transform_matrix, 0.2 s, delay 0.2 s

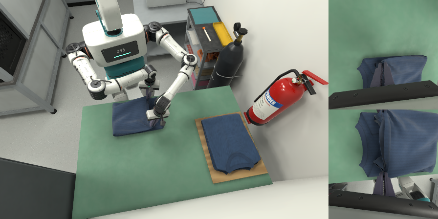R 296 79 876, -3 -15 -99, -38 -91 15, 4. L 506 32 876, -7 -30 -95, -4 -95 30, 7. Base. Camera 910 -28 1823, -44 16 -88, 37 93 -2
right matrix: 0.923 -0.383 -0.034 0.296 -0.383 -0.912 -0.147 0.079 0.026 0.149 -0.989 0.876; gripper: 0.004
left matrix: 0.997 -0.042 -0.070 0.506 -0.061 -0.953 -0.296 0.032 -0.054 0.300 -0.953 0.876; gripper: 0.007
base: 0.000 0.000 0.000

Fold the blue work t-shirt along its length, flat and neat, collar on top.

right matrix: 0.921 -0.388 -0.043 0.299 -0.389 -0.904 -0.178 0.095 0.030 0.181 -0.983 0.860; gripper: 0.002
left matrix: 0.997 -0.038 -0.074 0.510 -0.060 -0.943 -0.328 0.050 -0.057 0.331 -0.942 0.859; gripper: 0.008
